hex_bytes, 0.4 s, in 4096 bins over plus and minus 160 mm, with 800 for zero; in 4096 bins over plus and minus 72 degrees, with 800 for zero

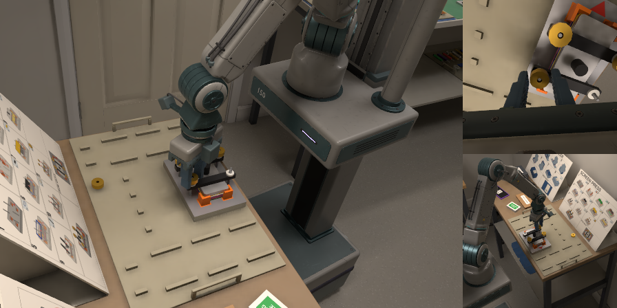R 12 666 668, 0 100 1, 58 -1 81, 31. Base. Camera 746, 9 66 75, 99 -14 0

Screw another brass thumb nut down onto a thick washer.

7FF80780B8017F9B7BFF6800800800
